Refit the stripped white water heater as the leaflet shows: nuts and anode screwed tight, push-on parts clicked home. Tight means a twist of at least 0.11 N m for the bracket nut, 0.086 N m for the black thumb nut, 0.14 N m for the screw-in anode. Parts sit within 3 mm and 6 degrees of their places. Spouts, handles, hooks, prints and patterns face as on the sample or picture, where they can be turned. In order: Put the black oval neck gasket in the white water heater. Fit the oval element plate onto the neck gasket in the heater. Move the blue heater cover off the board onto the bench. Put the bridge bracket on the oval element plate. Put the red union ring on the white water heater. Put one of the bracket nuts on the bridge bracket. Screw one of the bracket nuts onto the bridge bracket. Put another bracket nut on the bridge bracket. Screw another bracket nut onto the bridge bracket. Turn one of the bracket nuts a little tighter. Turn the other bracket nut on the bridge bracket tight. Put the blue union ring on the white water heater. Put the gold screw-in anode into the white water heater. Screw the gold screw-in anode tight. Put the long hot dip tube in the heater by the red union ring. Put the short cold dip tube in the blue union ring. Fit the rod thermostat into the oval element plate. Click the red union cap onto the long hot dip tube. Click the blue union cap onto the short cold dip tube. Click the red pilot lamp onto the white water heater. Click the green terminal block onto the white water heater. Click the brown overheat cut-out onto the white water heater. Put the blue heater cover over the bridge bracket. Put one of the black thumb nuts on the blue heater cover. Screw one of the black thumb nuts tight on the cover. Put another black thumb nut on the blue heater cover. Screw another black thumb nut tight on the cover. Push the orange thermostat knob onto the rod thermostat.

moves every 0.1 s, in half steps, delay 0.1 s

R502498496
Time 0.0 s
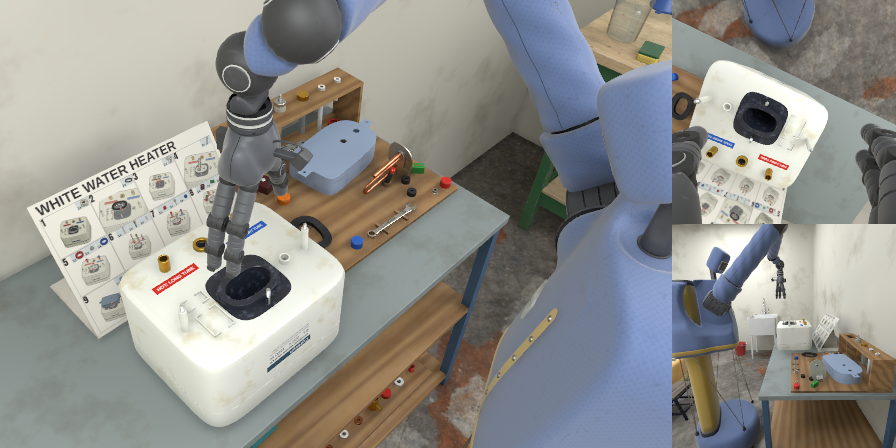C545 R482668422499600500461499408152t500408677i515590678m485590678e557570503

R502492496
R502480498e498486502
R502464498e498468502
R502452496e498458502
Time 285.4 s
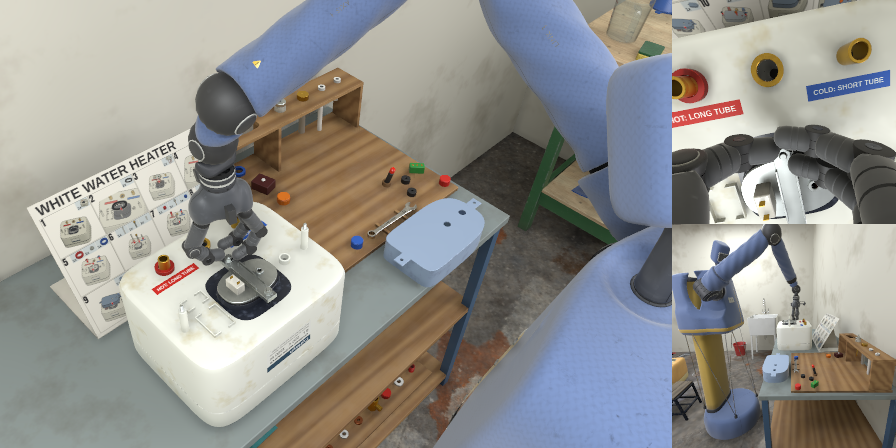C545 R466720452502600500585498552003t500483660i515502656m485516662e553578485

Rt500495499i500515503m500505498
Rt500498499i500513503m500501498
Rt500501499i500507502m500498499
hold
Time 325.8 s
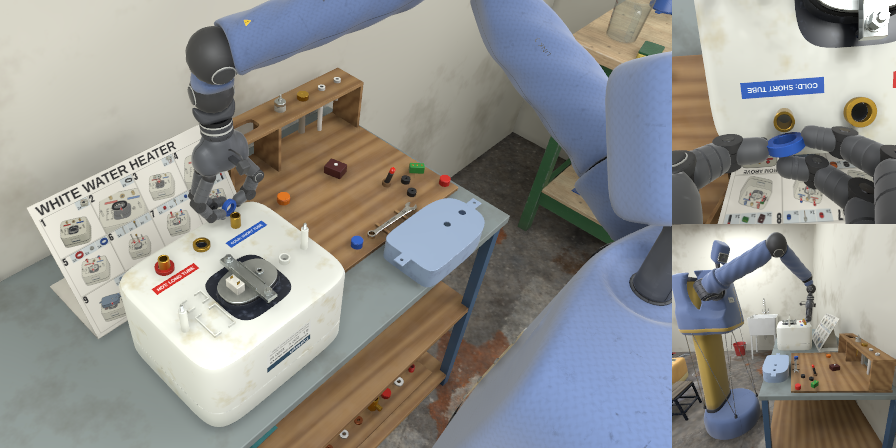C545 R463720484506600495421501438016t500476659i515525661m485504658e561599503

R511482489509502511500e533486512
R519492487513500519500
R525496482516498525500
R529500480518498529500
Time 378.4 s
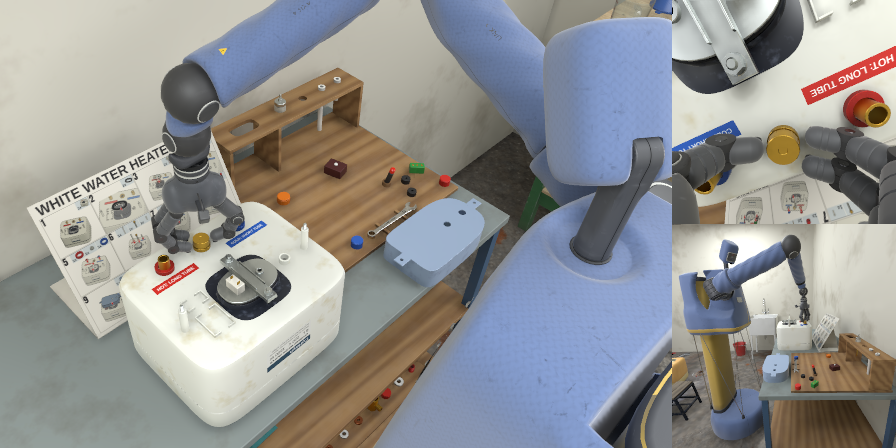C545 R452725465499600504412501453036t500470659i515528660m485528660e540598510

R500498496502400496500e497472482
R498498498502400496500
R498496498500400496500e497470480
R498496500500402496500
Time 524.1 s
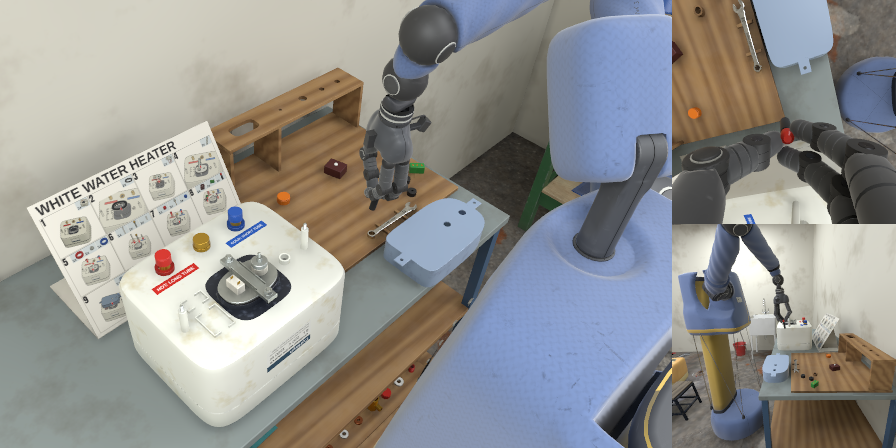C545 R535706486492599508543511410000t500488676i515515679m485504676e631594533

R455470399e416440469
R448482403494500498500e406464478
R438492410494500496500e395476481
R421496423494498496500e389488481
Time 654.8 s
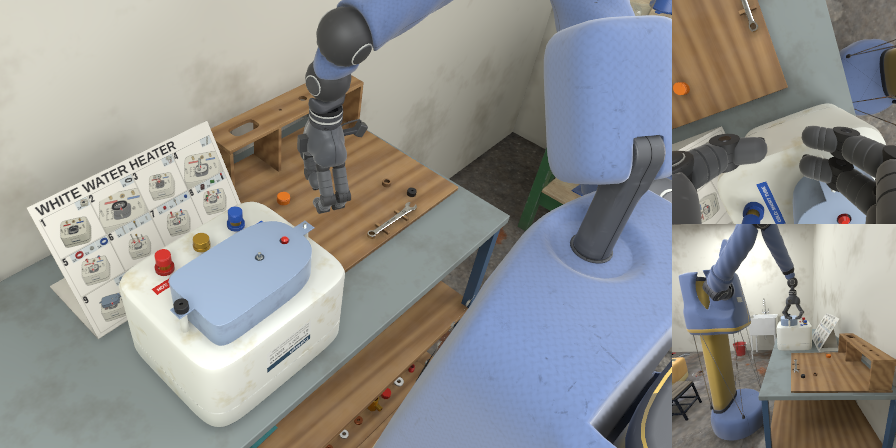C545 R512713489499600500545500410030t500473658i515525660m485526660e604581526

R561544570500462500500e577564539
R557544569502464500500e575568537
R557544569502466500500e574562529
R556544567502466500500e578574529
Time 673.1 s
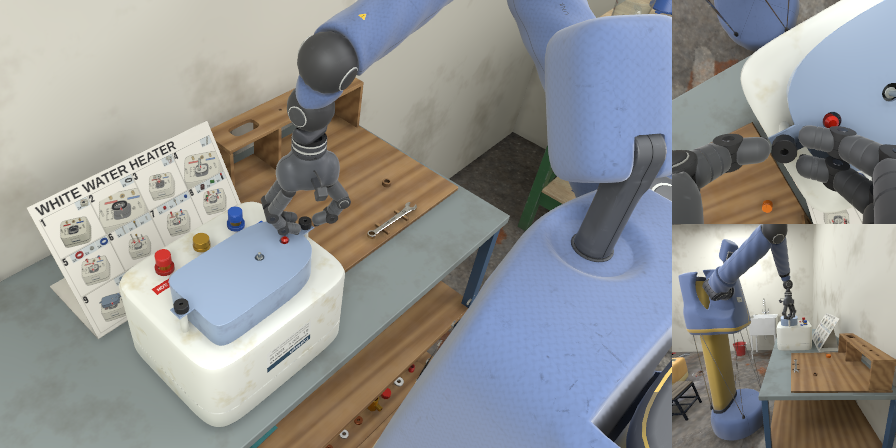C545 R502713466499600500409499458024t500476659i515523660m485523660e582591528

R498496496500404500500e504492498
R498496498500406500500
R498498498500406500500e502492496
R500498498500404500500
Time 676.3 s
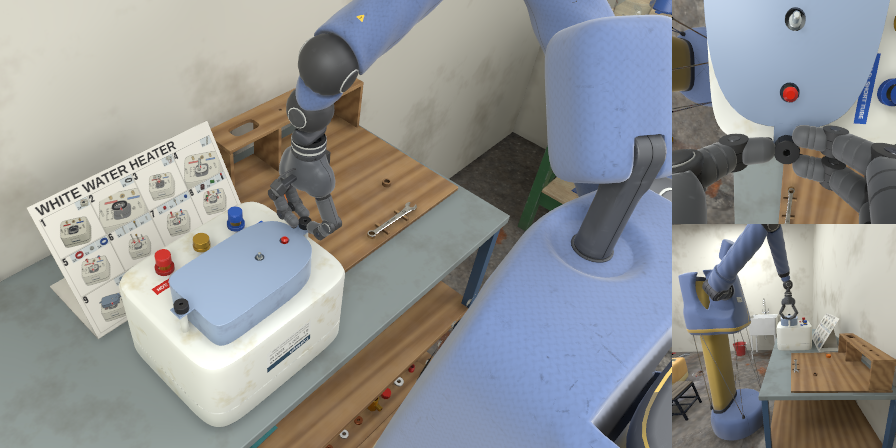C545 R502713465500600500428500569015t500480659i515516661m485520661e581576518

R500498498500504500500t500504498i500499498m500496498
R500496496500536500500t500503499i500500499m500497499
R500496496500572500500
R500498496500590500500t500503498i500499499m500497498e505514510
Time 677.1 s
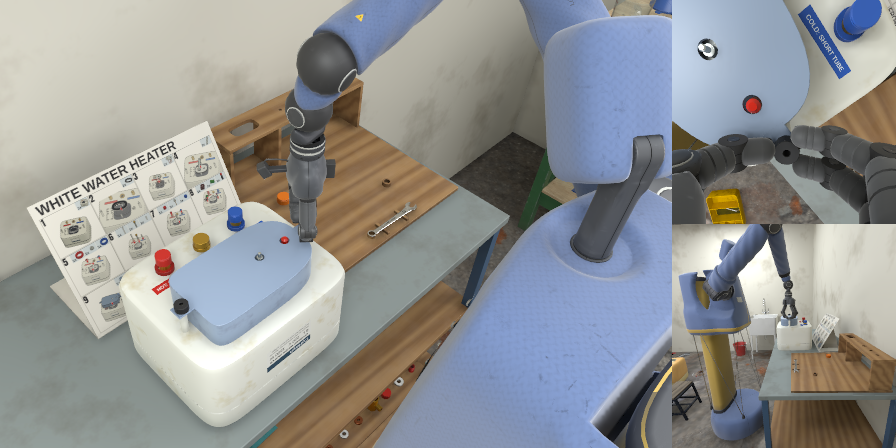C545 R501713465500600500508500600015t500480658i515515660m485519660e581580521

R500496496500598500500e505514510
R502498496500598500500
R502498494500598500500e503514510
R502496494500598500500i500497499
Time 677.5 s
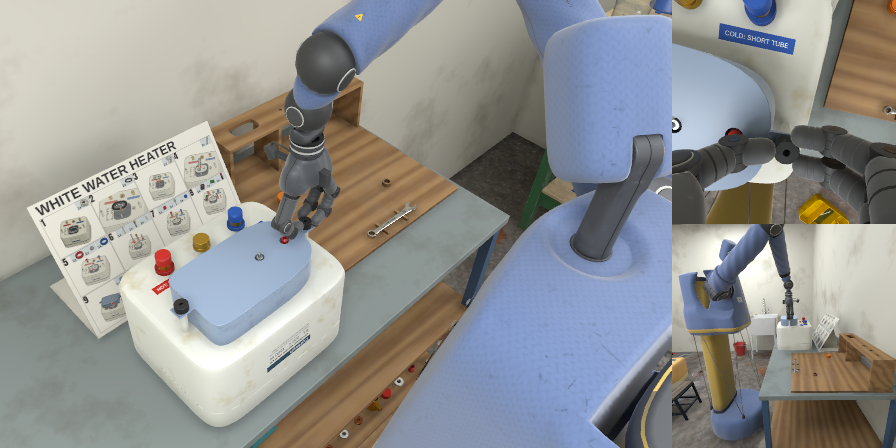C545 R501713466499600500567501575014t500481658i515516660m485519660e582582522

R502496494502598500500
R502496494500598500500e502514506
R502498494500598500500
R502498494500596500500
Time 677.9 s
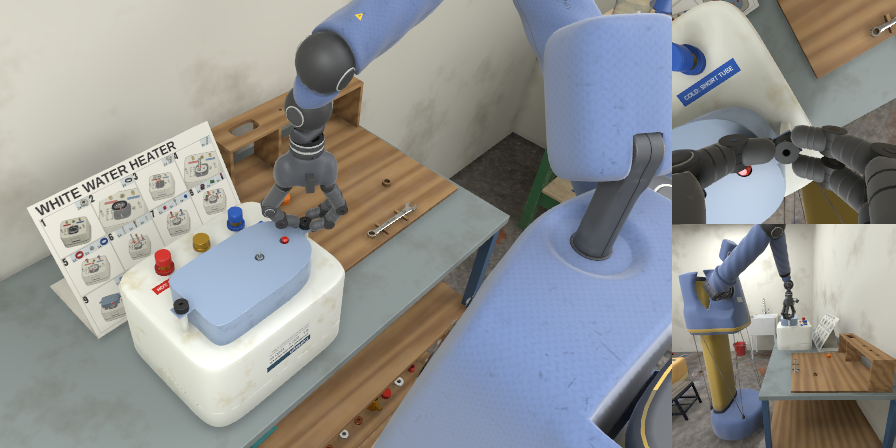C545 R501713466500600500599500511014t500481658i515516660m485519660e582584524

R499496492500596500500e503516508
R499496492502594500500e502510506
R499496492502594500500e503512508
R499498492500594500500e505514510
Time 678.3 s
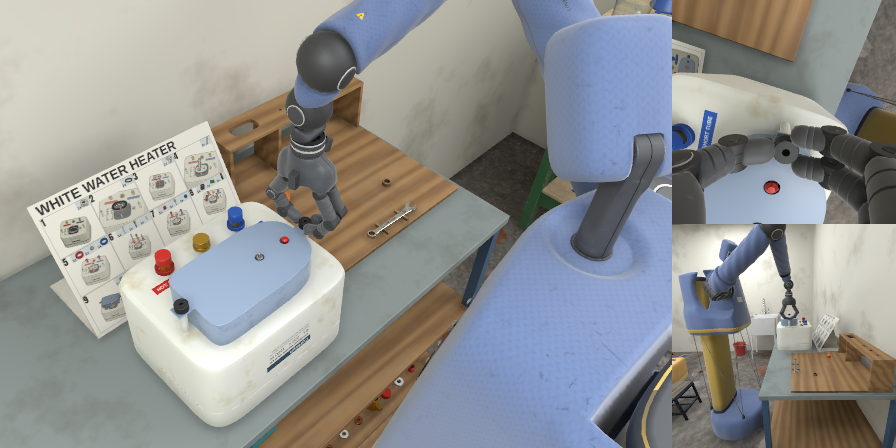C545 R501713466500600500582500442014t500480658i515515660m485518660e582587525

R497498492500594500500e503514510
R498496494500594500500e503516508
R498496494502594500500
R497496492502594500500e501514508
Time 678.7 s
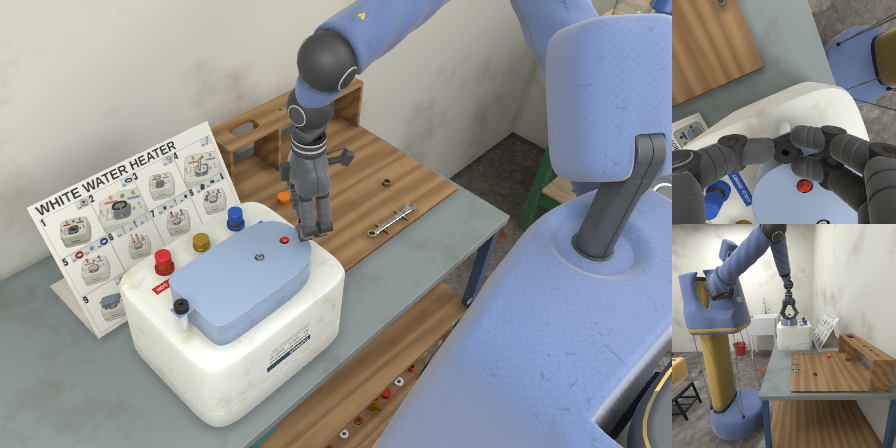C545 R502713466500600499516499401014t500480658i515515660m485518660e583590527

R498498494500594500500e502512506
R498498494500594500500
R498496494500594500500
R498496494500594500500e502512506
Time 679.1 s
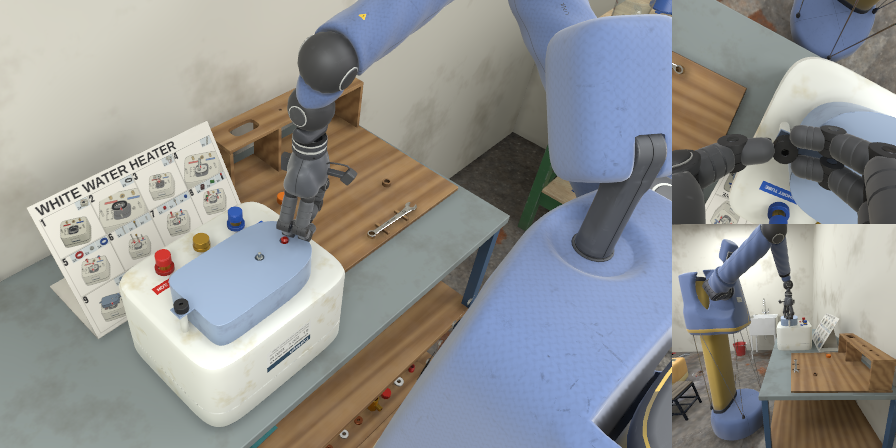C545 R502713466499600500456499410014t500480659i515515660m485518660e583592528

R498498494500594500500
R498498494502594500500
R498496494500594500500e502510504
R498496494500594500500
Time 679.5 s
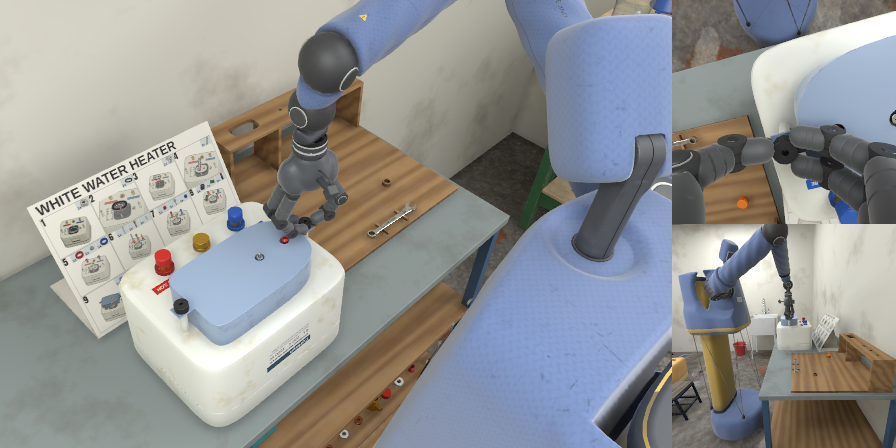C545 R502713466499600500408499461014t500480658i515514660m485518660e582594529

R498496496500592500500t500504498i500499499
R498498496500574498500t500502499m500499499e502494498
R500498496500550498500t500499500i500501500m500501500e503468486
R500496496500526500500t500498500i500502500m500502500
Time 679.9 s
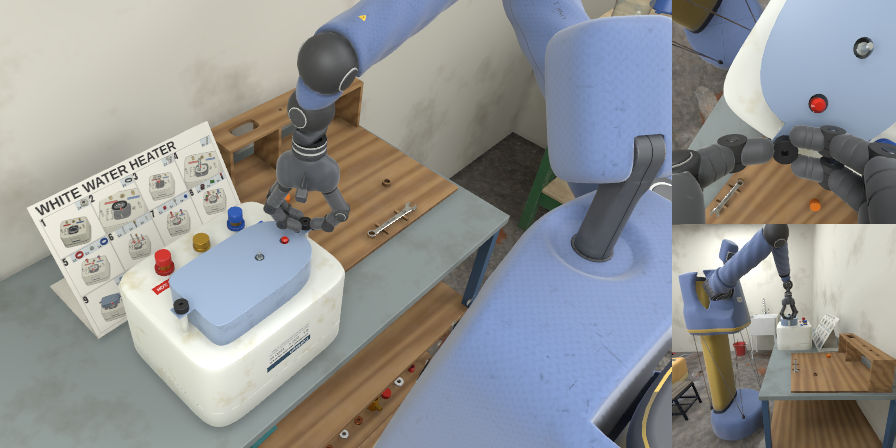C545 R502713465499600500403500524014t500479658i515514660m485518660e582595529

Rt500497500i500503500m500503500e506490498
Rt500496500i500504500m500504500
Rt500497500
Rt500499500i500505500
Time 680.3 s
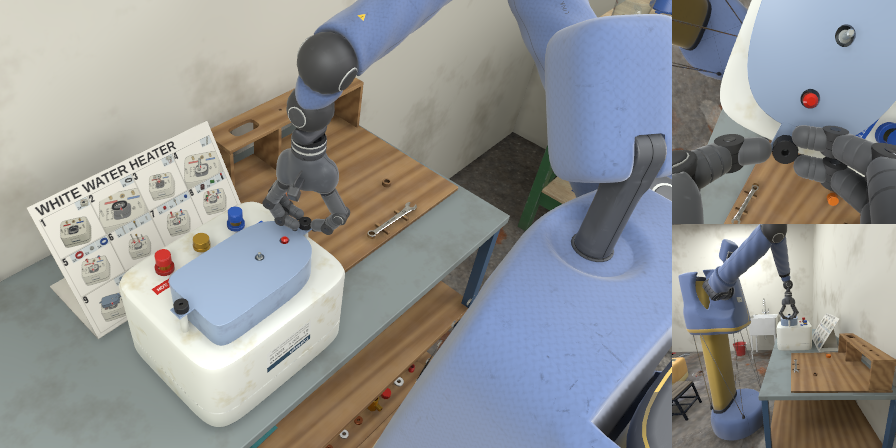C545 R502713465499600500406500535020t500476659i515517660m485521660e582590527

R500498496500498500500
R500498496500468500500t500501500
R500498498500430500500
R500498498500410500500e504492496
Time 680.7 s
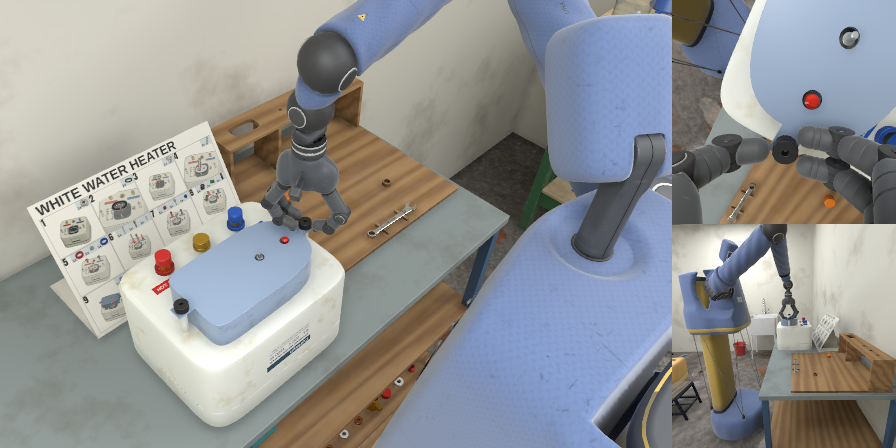C545 R502713465499600499402500519025t500475659i515522660m485523660e582590527

R500498498500406500500
R500496498502404500500i500501500
R500496498500404500500e504492496
R500498498500404500500
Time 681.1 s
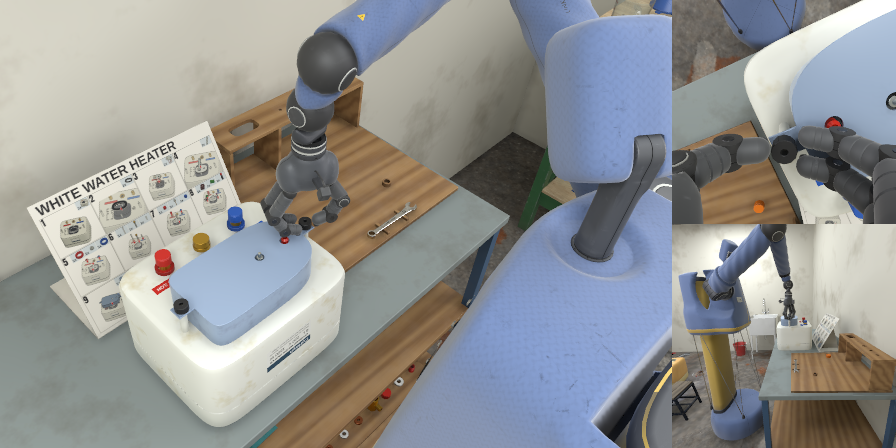C545 R502713466500600500409500458024t500476659i515522660m485523660e582589526

R498498498500404500500e504492498
R498498498500406500500
R498498498500406500500e504490496
R500498496500406500500
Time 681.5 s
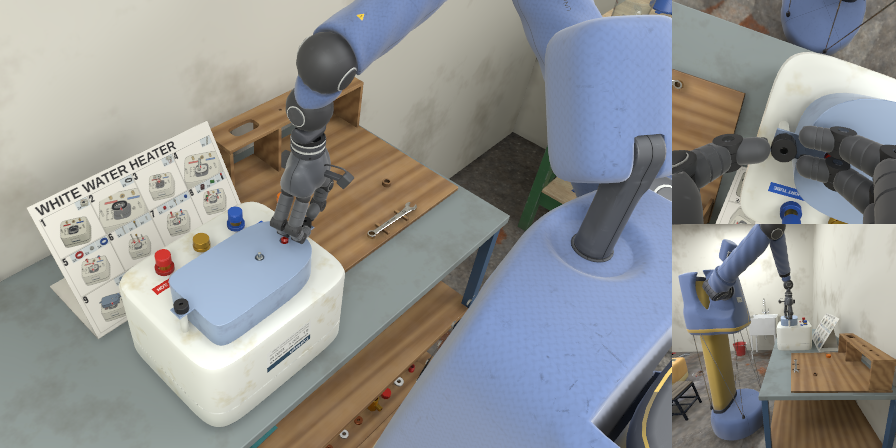C545 R501713466500600500459500409025t500476659i515523660m485523660e582586525

R500496496500404500500e504490496
R500498496500404500500
R498498498500406502500e502492496
R498498496500406502500
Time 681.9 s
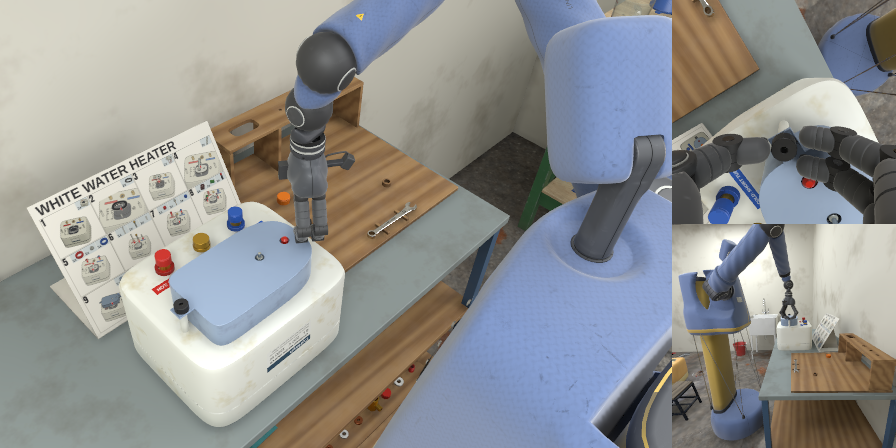C545 R501713466500600500529500404025t500476659i515523660m485523660e582583523

R500496496500404500500e502490494
R500498496502404500500
R498498496500406500500e502490494
R500498496500406500500
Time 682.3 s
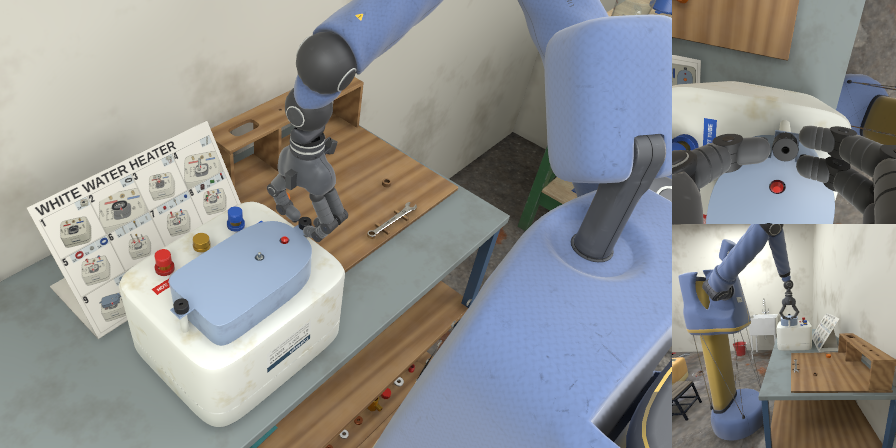C545 R501713466499600500584500446025t500476659i515523660m485523660e582581522

R500496496500406500500
R500498496500404500500e502490494
R500498496500404500500
R500498494500406500500
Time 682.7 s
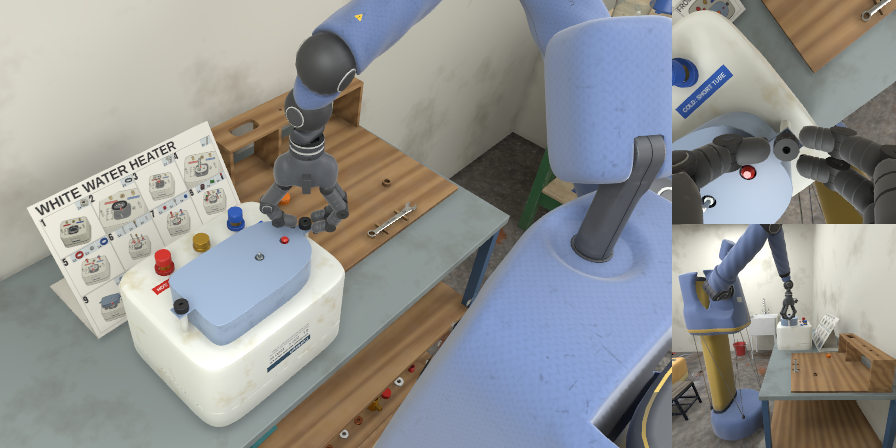C545 R501713466500600500597500523025t500476659i515523660m485523660e581577519

R500498494500406500500e502490496
R502498496500404500500
R502496496500404502500e504488494
R500498496500404502500
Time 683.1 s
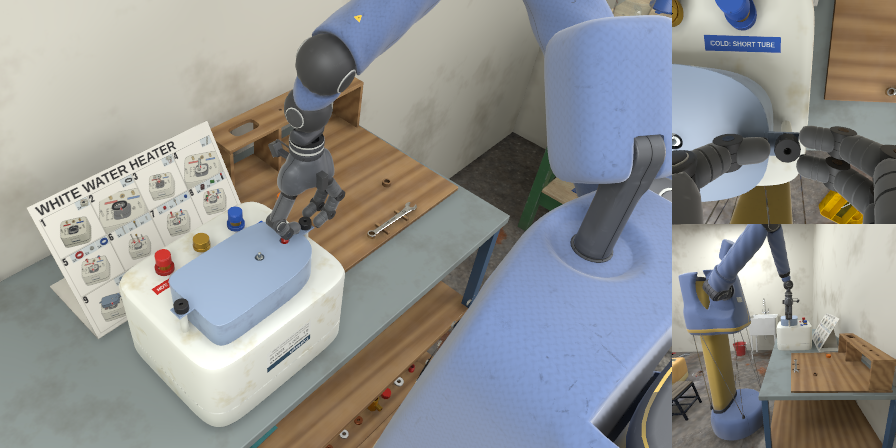C545 R501713465500600500558500581025t500476659i515523660m485523660e581574517

R500498498500406500500
R502498496500406500500e501492492
R502496496500404500500
R502496496500404500500e501488492
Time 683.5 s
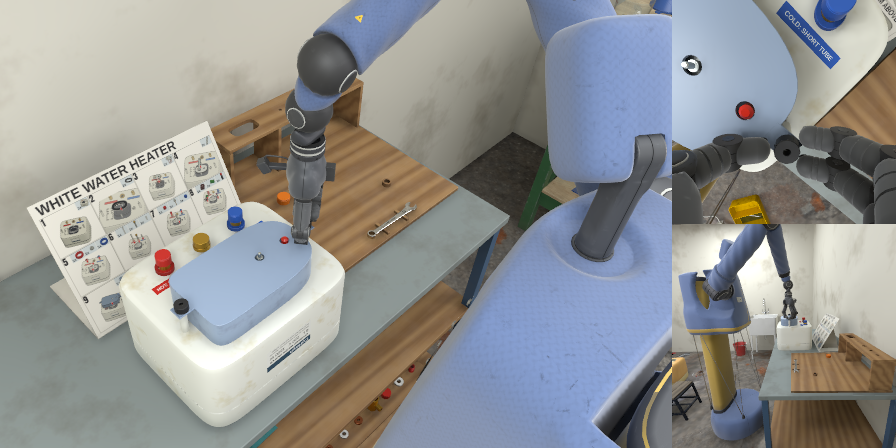C545 R501713465499600500491500600025t500476659i515523660m485523660e581572516

R500498498500406500500
R500498498500418500500t500505500i500495500m500495500
R500498498500446500500e501488490
R500498496500470500500m500495500e493446452
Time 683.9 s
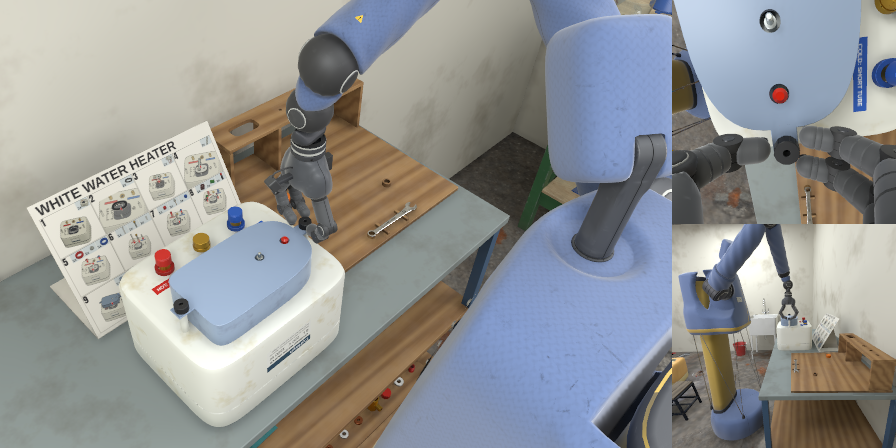C545 R501713465500600500437500578023t500477659i515522660m485522660e581570514

R502498496500484500500t500498500i500495500m500495500e490434441
R500496496i500495500m500500499
Rm500500499
Ri500495500
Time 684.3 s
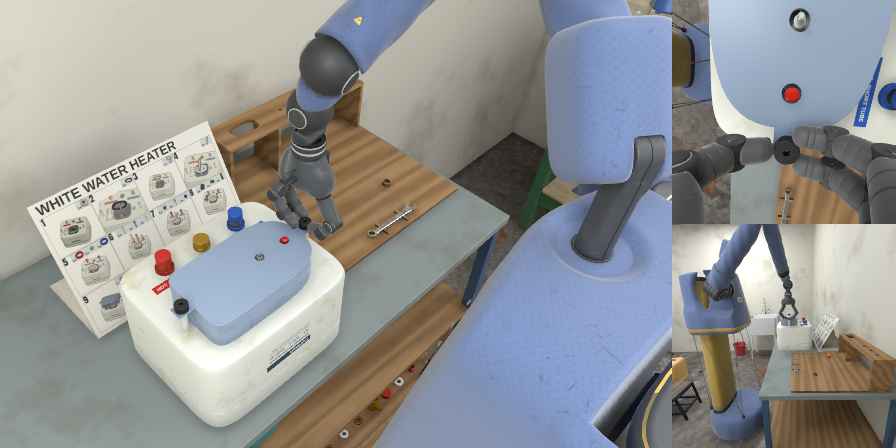C545 R501713465500600500426500567017t500478659i515515660m485520661e579560505

Rt500502500i500500499m500498499
Rt500504499i500499499m500497499
R502498496502510500500t500505498i500498499m500496499
R500498496502544500500
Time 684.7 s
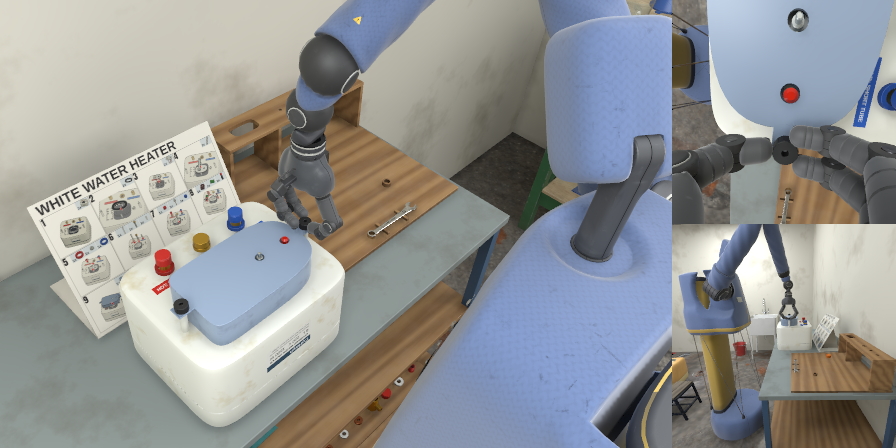C545 R501713465499600499426500567015t500479659i515514660m485519660e579560505

R500498496500578500500t500502499e503512514
R500498496500594500500t500502499m500496498
R500498496500596500500i500497498
R500498496500596500500t500503498m500495498e505518516
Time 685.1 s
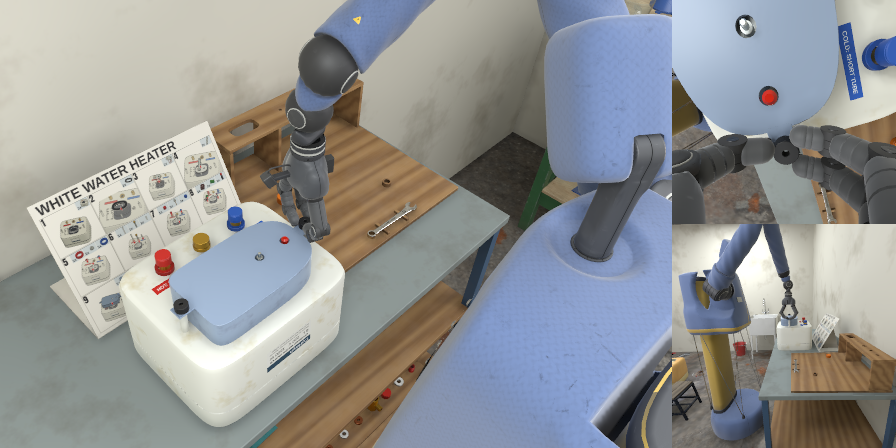C545 R501713465499600500465500594014t500480658i515514660m485519660e579562507

R502498496500596500500
R502496496500596500500e505516514
R502498496500596500500
R502498494500596500500e503516514
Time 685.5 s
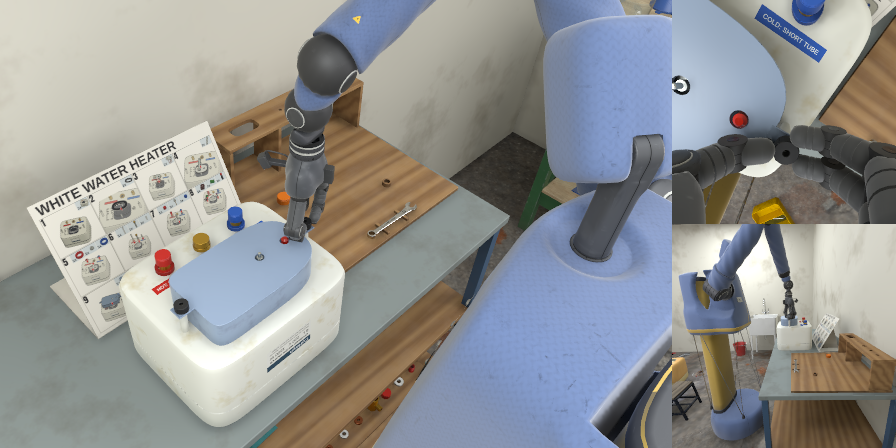C545 R501713466499600500535501594014t500480658i515515660m485519660e580565510

R502496494500596500500
R502496494500596500500
R502498494500596500500e503518514
R499498492502596500500
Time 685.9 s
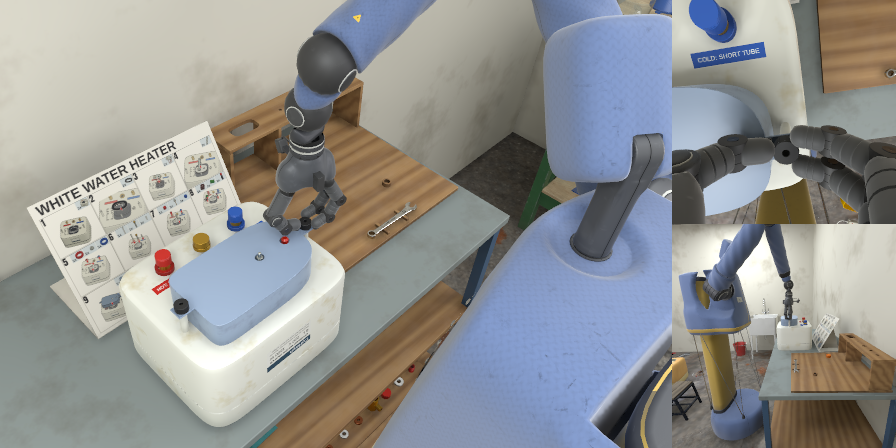C545 R501713466500600499588501548014t500480658i515515660m485518660e581568513

R499496492502596500500
R499496492500596500500e505518516
R499498492500596500500e505514512
R499496492500596500500e505516512
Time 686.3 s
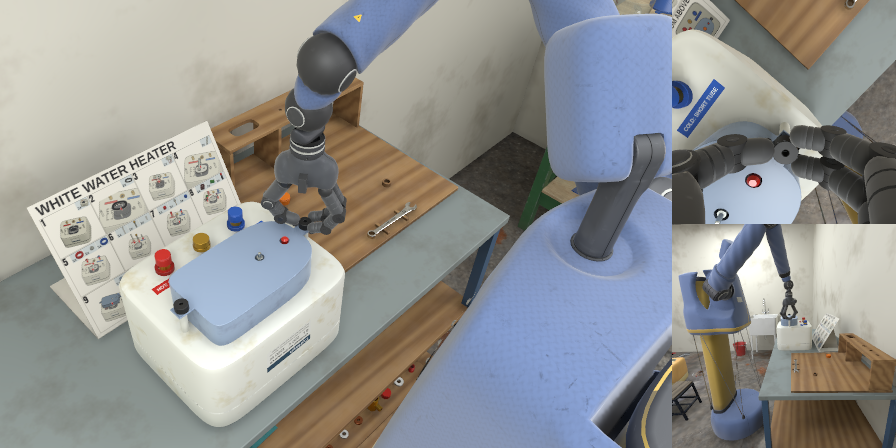C545 R501713466500600500598500479014t500480658i515515660m485518660e581571515

R497496492500596500500e505518514
R498496494502596500500e503518514
R498496494502594500500
R498498494502596500500e503516512
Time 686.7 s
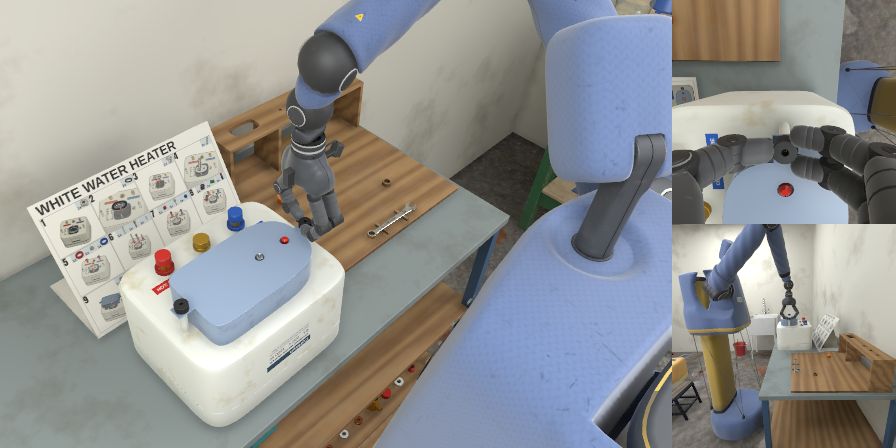C545 R502713466500600499560500420014t500479658i515514659m485518660e581574517

R498498494500596500500
R498496494500596500500e503514510
R498496494502596500500
R498496494502596500500e503514510
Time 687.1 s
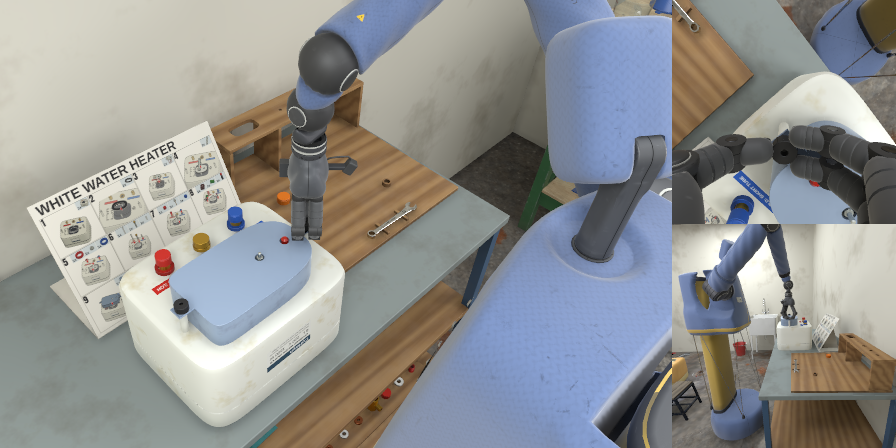C545 R502713466500600499485499401014t500479658i515514659m485517660e582577519

R498496496500596500500
R498496496500596500500e505514512
R498496496500596500500
R498496496502596500500e501512508
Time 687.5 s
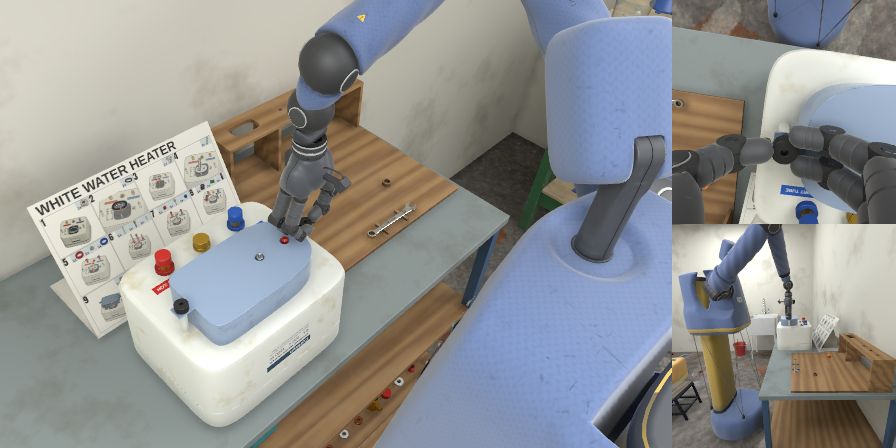C545 R502713466499600499430499429014t500479658i515514659m485517660e582579521

R498496496500596500500
R500496496500596500500e505516510
R500498496500594500500i500498499m500497498
R500498496500578500500t500502499i500499499m500498499e500510506
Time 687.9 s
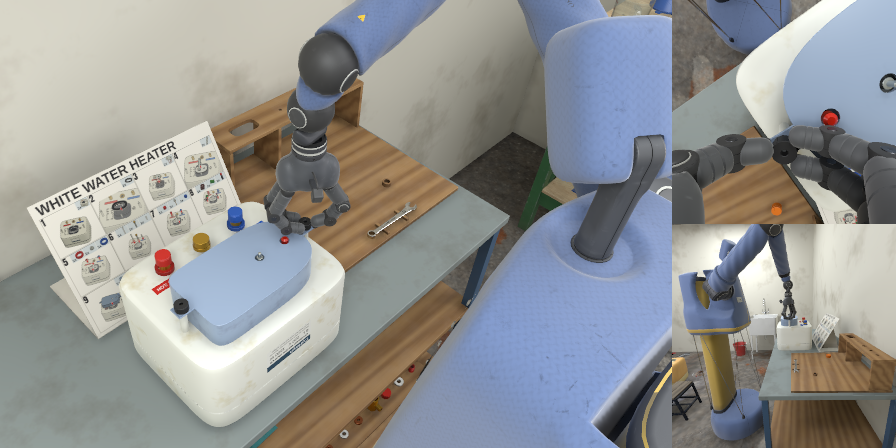C545 R502713465499600500400499492014t500479658i515514659m485517660e582582523

R500496496500556500500t500499500i500499500m500499500
R500496496500532500500t500498500i500502500m500501500
Rt500497500i500503500m500503500
Rt500496500i500505500m500504500
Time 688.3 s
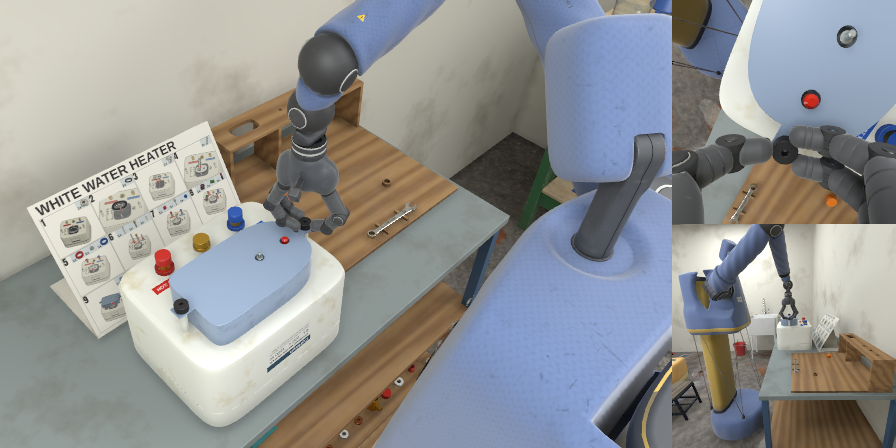C545 R501713465499600500407499536017t500477658i515515659m485519660e582583523

Rt500497500
Rt500499500i500505500
Rt500501500i500504500
R500498498502472500500
